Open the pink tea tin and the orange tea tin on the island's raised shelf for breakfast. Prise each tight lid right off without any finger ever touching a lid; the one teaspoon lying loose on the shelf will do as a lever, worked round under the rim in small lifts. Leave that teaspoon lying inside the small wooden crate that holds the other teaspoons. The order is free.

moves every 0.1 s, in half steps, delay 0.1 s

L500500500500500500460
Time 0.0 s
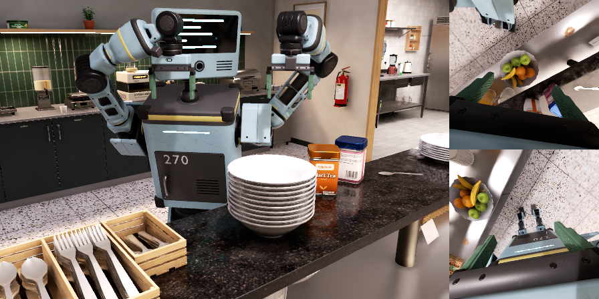C515 R460540549500600500401500516110e394522564 L549538550499600500599501485110e585515611

L522510492496486499460e521518496
L557524481492462500460e543540499
L587536473487444501460e544546513
L604542470485432501462e533540529
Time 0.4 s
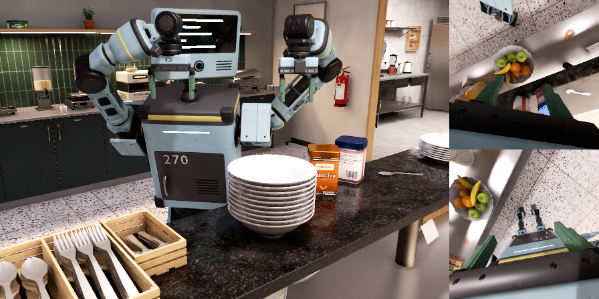C515 R459540549500600500401500516110e394522564 L557542547499600496600501504067e590519610

L610544472490426500500e517526534
L612546474494424499500e510516529
L612548474496422497500e507510516
L612550472498422498500e502502502
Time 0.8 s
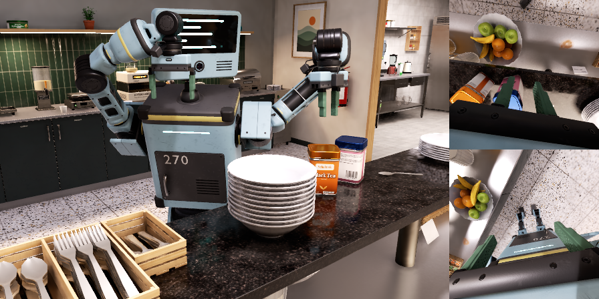C515 R460540549500600500401500516110e394522564 L581552541503599490582503557036e595526616

L609550467502424498500
L606548461504426501500
L602548452503430505500
L597546445503434507500
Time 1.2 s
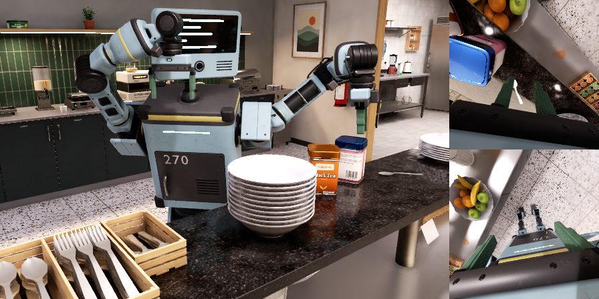C515 R460540549500600500401500516110e394522564 L604563534506600495539502592036e596526612

L587552442505440507500
L572562447505450507500
L547572463501468506500
L520576484e515524487
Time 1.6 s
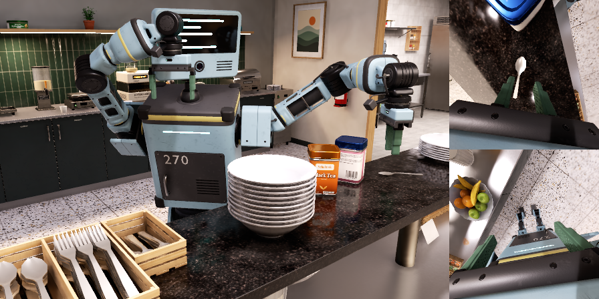C515 R460540549500600500401500516110e394522564 L622576522500600501498499600036e598529596

L503556496498498500500
L498524500
hold
hold
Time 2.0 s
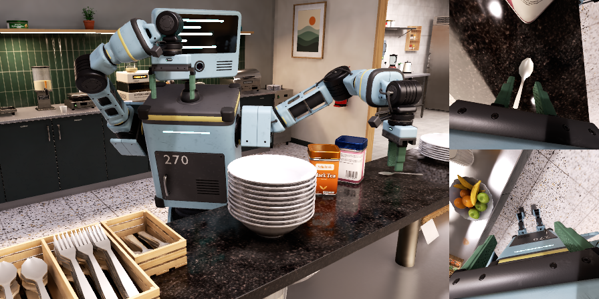C515 R460540549500600500401500516110e394522564 L623585521500600500495500600036e601533595

hold
L502502500
L504506499500502500500
L507508497
L505510497500502500500
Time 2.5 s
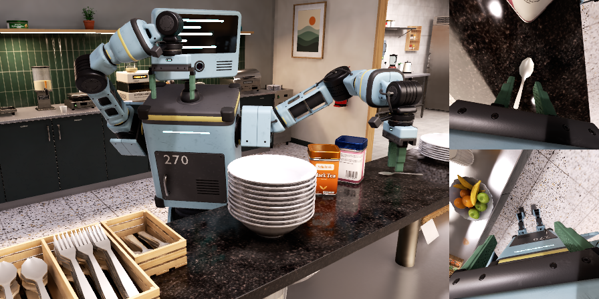C515 R460540549500600500401500516110e394522564 L623586521500600500496500600036e601534595

L502510498
L500510500
L500510500
L500512500
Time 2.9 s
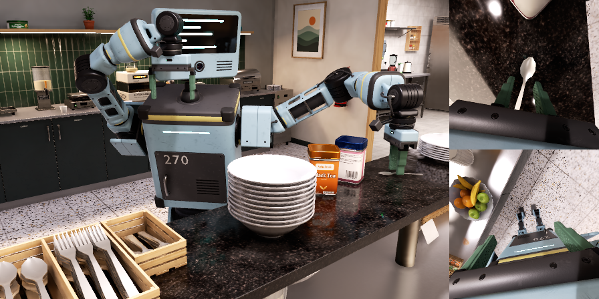C515 R460540549500600500401500516110e394522564 L624588520500600500497500600036e602535594

L500512500
L500512500
L500512500
L500500500
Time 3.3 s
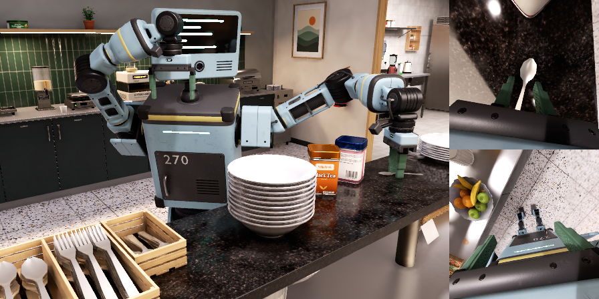C515 R460540549500600500401500516110e394522564 L624590520500600500497500600036e602535594

hold
hold
hold
hold
hold
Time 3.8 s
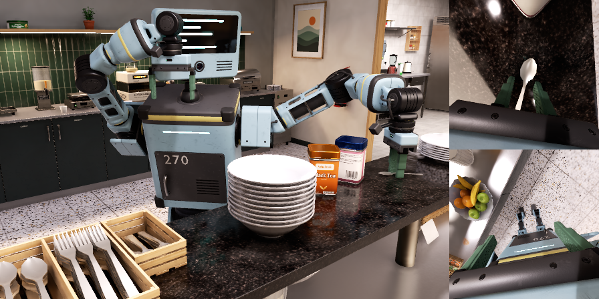C515 R460540549500600500401500516110e394522564 L624590520500600500497500600036e602536594

L500500500500500500464
hold
hold
hold
hold
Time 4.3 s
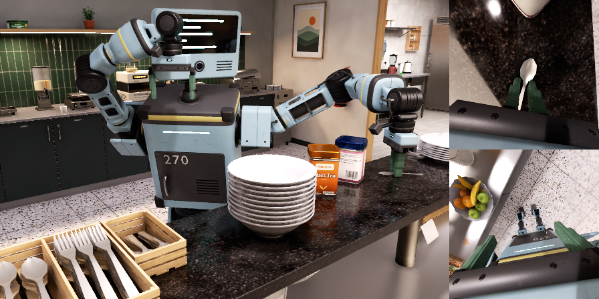C515 R460540549500600500401500516110e394522564 L624590520500600500497500600010e602536594

hold
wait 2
L498462502500500502500
L492424509498496508500
L468404528488482526500
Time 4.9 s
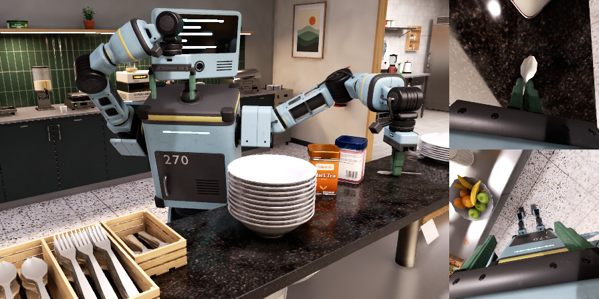C515 R460540549500600500401500516110e394522564 L624587520499600500497500600006e602535594

L442404543482466547500
L421408537487450554500
L403416517498438551500
L389430491510430539500e466452528
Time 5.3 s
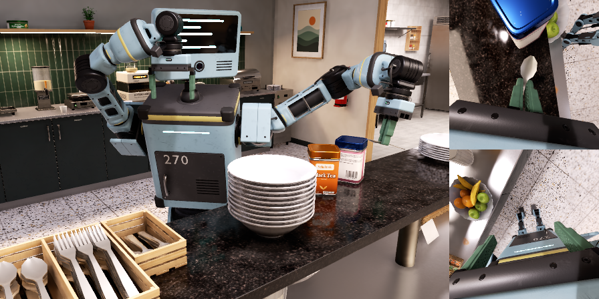C515 R460540550500600500401500516110e394522564 L612566528472595486472506596006e601533605

R502502492498500498460 L383444472519426528500e449434512
R520512471483494482460e484494509 L383458462524424521500
R543522448468488467460e467504503 L386472458525426515500e447446489
R555530432458486459460e455526489 L388480457524426511500e465464483
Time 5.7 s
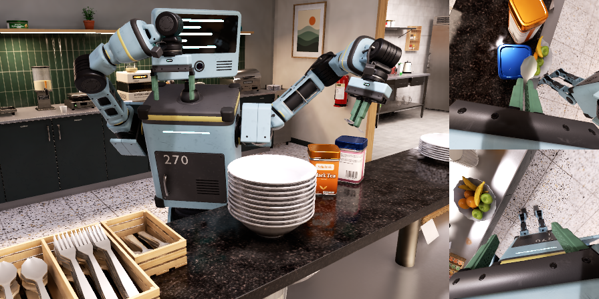C515 R462541547506600495401506514093e392521565 L588553523461589478427485567006e591520608

R557536422450486453460e446552473 L391486455524426511500e472474476
R547544422445490450464e431570469 L389492453524424511500e468476465
R532548425441492447500 L385496452525422509500e464474458
R520544431448490446500 L389500455523424509500e460474455
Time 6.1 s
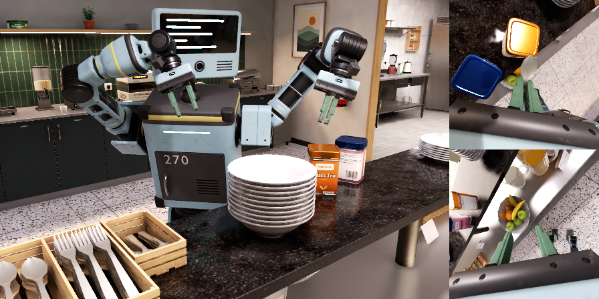C515 R473549531539585463409540497036e381531560 L564550513466591475406469514006e583513603

R512536433458486444500 L395504456519428508500e459476453
R512528431471482443500 L401508457515432507500e466486446
R517514430485474442500 L405508456513432507500e476498440
R518502430497470444500 L407510454511432508500e480506430
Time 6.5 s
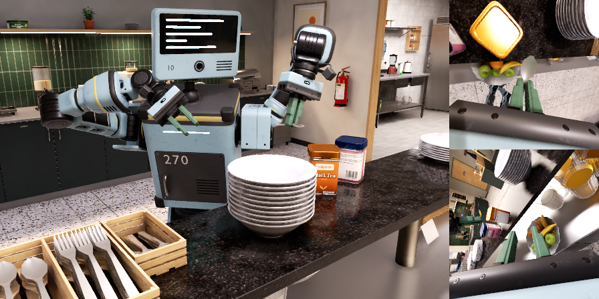C515 R477557516571547447433569472028e365553556 L540550504475593474416466458006e574508592

R518492432503470445500 L411512455507436507500e480512427
R519484437507472448500 L417512458505440507500e481518423
R525486440510476453500 L421512459503444507500e481526416
R535486448510482463500 L427510460501448506500e481534414
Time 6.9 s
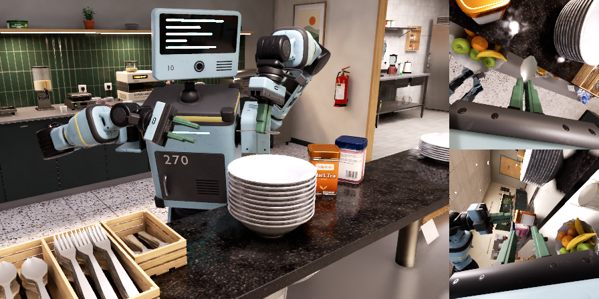C515 R481557501593514466473589462028e366577551 L520553494485594470447467422006e569510575

R548490457508486473500 L437510467499454506500e480540418
R561490470503492484500 L465506483499474504500e490528451
R569494482 L491502496500492502500e497512483
R570492488
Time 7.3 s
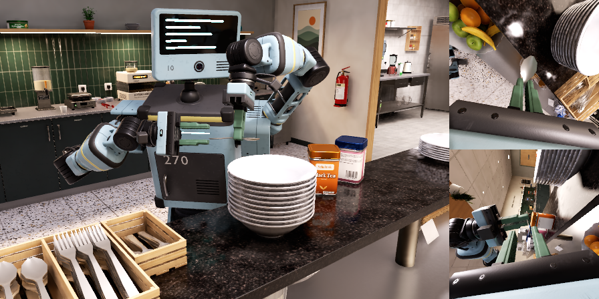C515 R491555491597495476497594466028e383591545 L508555487492594468475467409006e565517560

R562500488
R535498491
R509502496500500500472
hold
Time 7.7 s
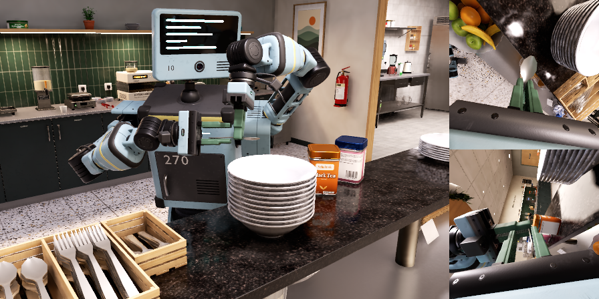C515 R504554489597495476497594466028e394589542 L508555487491594467476466409006e566517560

hold
hold
hold
hold
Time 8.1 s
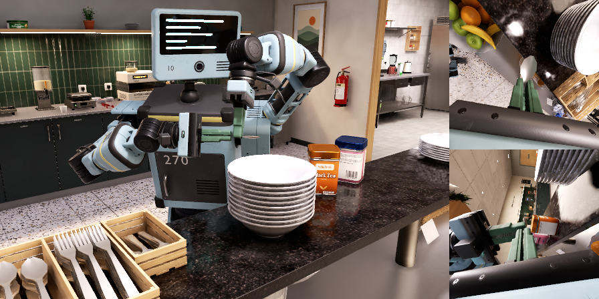C515 R503555488597496476496594466002e394589542 L508554488491594467476466409006e566517560

hold
hold
L500500500500500500500
hold
hold
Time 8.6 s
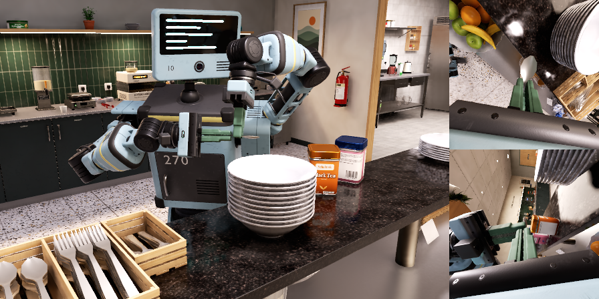C515 R503555488597496476496594466002e393589542 L508553488491594467476466409006e566517560

R499494504
hold
L500500500
hold
hold
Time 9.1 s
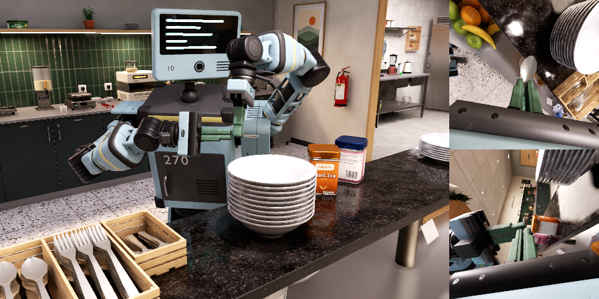C515 R503554488597496476496594466002e393589542 L508553488491594467476466409006e566517560

hold
hold
L500504498500500500524
hold
hold
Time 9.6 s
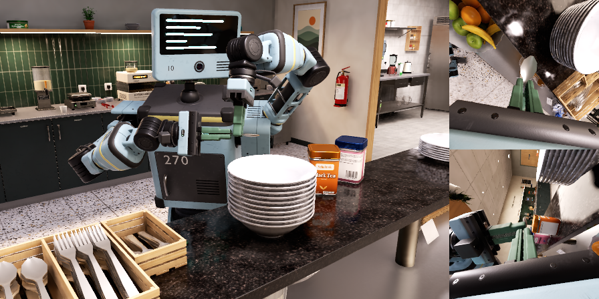C515 R503553489597495476496594466002e393589542 L508553488491594467476466409014e566517560

hold
hold
hold
L515492499e511508498
L541478498e527518497
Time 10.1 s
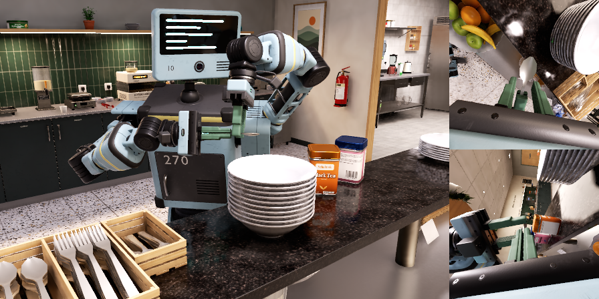C515 R503554489597495477497594466002e394589542 L508553488491594467475466409030e566517560

L567470500498512502540e550526506
L583468503491532504540e573536521
L596470508484550509540e594554532
L603476513477564512540e603574538
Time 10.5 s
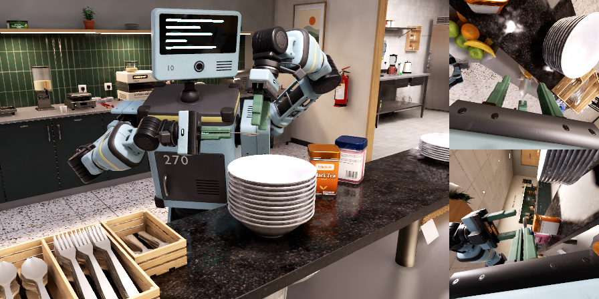C515 R503554489597495477497594466002e393589542 L524547488483592465462461416060e576523562

L607480516469568512540e598586541
L609484518463568511540e586590540
R489502496505498495500 L610486523457566510500e573590542
R470506488515492485500 L609488527454562507500e561588543
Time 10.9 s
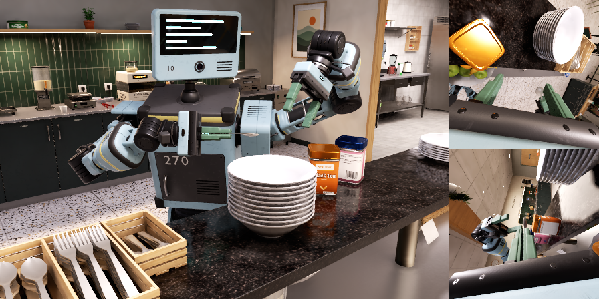C515 R503554489597495477497594466002e393589542 L548542492455579458433439457084e597541571

R455512480525488479500 L608498532449558502500
R453510480528488475500 L604504538441552498500
R453512480526488475500 L601514545438546493500
R453510482523488476500 L599524553435540489500
